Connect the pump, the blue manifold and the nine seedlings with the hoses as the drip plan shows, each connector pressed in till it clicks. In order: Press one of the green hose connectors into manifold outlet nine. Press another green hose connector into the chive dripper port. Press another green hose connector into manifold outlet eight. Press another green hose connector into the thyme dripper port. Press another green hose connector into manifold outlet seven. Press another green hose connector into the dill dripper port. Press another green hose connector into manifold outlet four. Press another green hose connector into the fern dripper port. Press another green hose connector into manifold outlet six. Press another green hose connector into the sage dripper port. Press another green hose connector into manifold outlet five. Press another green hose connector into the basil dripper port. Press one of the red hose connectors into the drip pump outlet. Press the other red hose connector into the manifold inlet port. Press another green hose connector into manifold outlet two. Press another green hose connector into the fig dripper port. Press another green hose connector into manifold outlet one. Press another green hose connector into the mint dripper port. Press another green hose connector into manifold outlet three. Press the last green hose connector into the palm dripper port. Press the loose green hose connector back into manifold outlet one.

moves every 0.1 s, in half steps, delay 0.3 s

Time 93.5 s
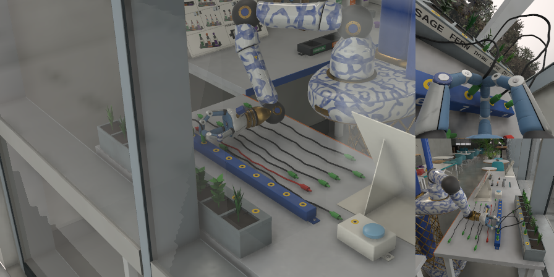C528 R481738705406502465465481592002t500486632i502503634m491506633e522667766

hold
R502504501521498498500
R501504498539496501500
R501504498549496503500
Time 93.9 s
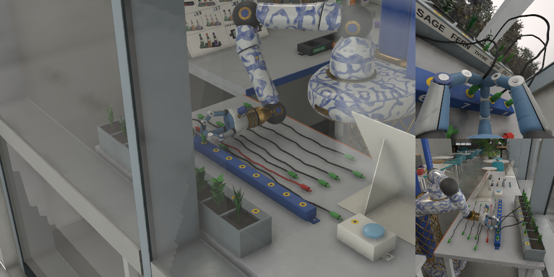C528 R482738705407502464465481592002t500486632i501503634m491506633e523669768

R498506499547496502500
R500506500531498499500
hold
Rt500510494
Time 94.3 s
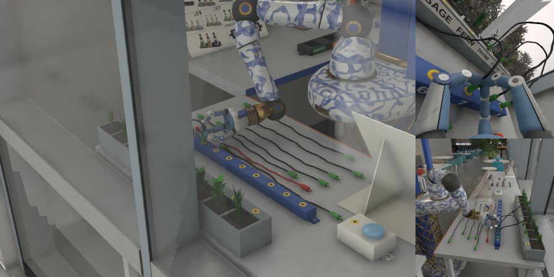C528 R482739705407508464463461585002t500486632i501503634m491505633e522662764

hold
Rm513493490
hold
hold
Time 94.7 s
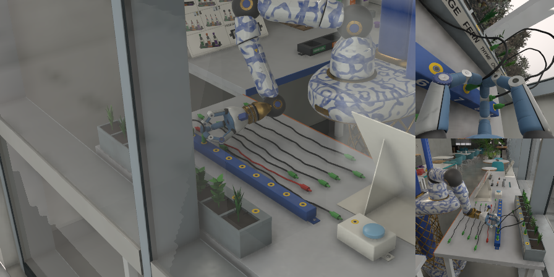C528 R482739704408513464463451579002t500486632i501503634m491505633e522658761

R501506507t500512492i484488484m516491487
R502504510t500518487i477485473m522487478
R503508508t500520484i475483469m525486474
R500512504
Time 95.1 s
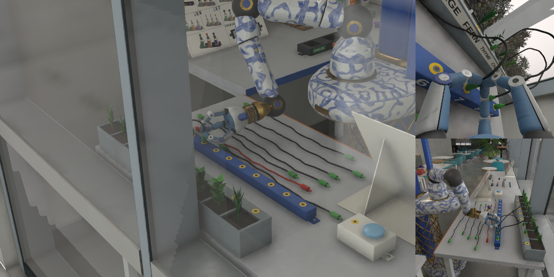C528 R482739704408513464463451579002t500486632i501503634m491505633e522658761

R501516503t500520484m525487473
R501522503
R501524503
R498522504t500520484
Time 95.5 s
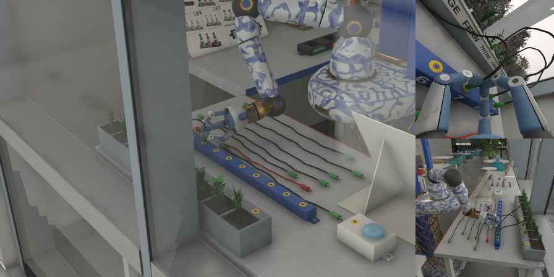C528 R482739705407513464463451579000t500487632i500503633m492504633e522658761

R500518504
Ri475482469
Rm526486472
hold
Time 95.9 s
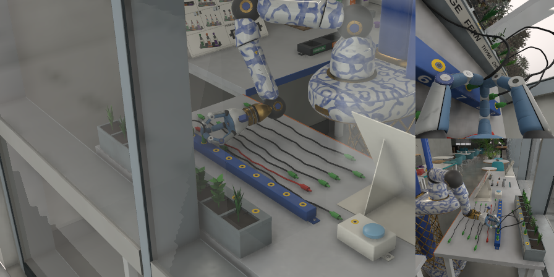C528 R482740705407512464463451579001t500488632i501504633m492504633e522660760

R502516505i476482469
R502508505t500514489i483487479m519489481
R502500505t500508495i495494492m510495492
R502496505t500497500i511503499m496503499e503496508
R501492503t500489502i519507499m490507500
R501492503t500483501i525510498m487509500
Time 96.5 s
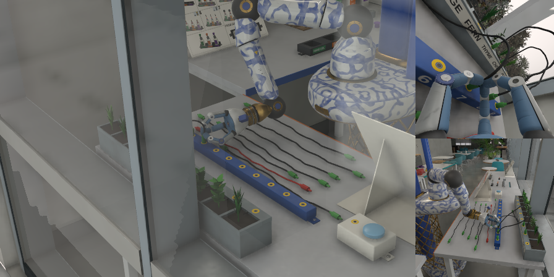C528 R482740705408513464463451579001t500489633i501504633m491504633e522660760

Rt500484500i525509499m489507501
Rt500493498i519507498
Rt500500499i505502501
Rt500504499i496498502
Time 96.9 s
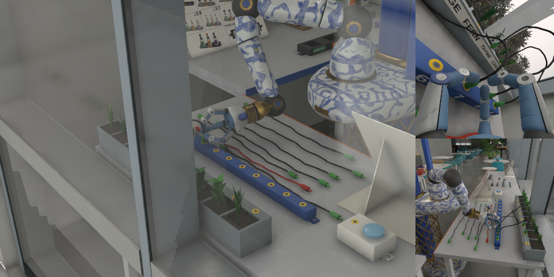C528 R482739706407514465463450578022t500479634i514510632m484509633e522658762

Ri492497502
hold
Ri495498500
hold
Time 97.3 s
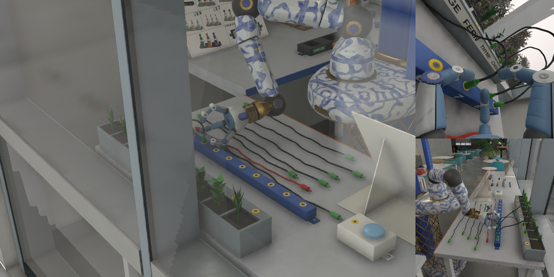C528 R482739706408514464463450578041t500473633i529515632m478513633e522658762

Ri496498499
hold
R502500501
R511496505
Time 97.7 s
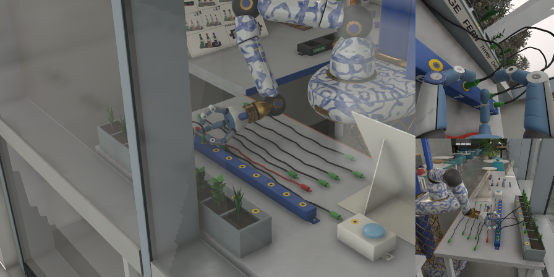C528 R482739706408514464463450578036t500474632i524514633m478513633e522658762

R524492509
R541488517
R553486523i501500500
R534472531499492502500
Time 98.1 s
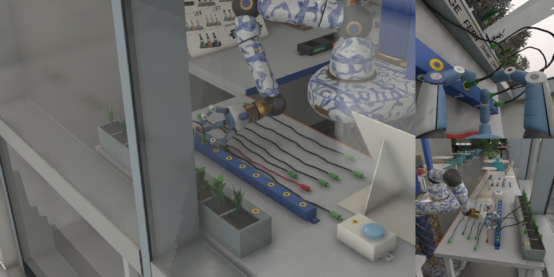C528 R482739706408514464462450578035t500475632i522513633m478513633e522658762

R498456537499480502500i502501500
R475448539499472502500e536408545
R470446541500468500500
R471446544500468500500
